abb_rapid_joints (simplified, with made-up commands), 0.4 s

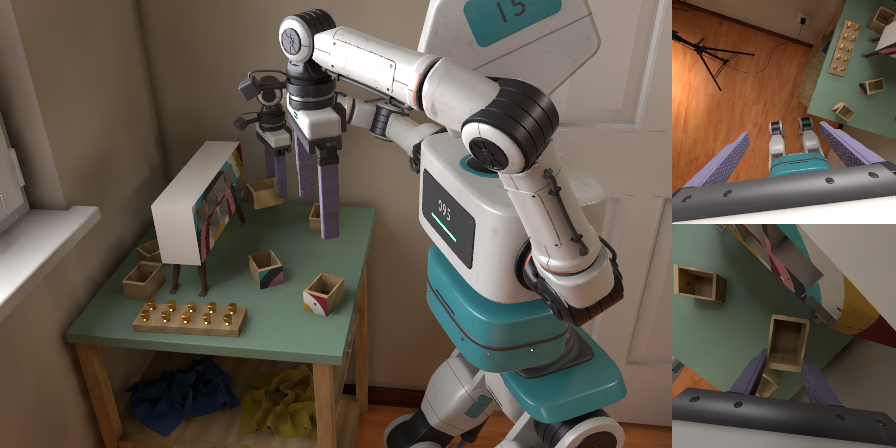R joints -26 81 45 85 79 -108 -21, 324 -630 882, 0 -1 -100, 15 -99 1, 57. L joints 152 9 -115 75 -29 99 -123, 371 28 1162, 0 0 -100, 0 -100 0, 128. Torso joints 265. Base. Camera 568 879 1630, -22 -84 -49, -96 27 -4
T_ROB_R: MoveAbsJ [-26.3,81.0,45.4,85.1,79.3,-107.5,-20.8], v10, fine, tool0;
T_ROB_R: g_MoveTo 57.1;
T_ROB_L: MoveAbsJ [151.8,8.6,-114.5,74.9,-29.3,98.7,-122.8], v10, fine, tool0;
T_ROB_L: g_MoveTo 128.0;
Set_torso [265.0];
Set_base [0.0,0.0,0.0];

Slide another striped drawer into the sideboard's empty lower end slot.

T_ROB_R: MoveAbsJ [-23.8,84.6,42.1,84.0,82.7,-107.3,13.4], v60, fine, tool0;
T_ROB_R: g_MoveTo 47.2;
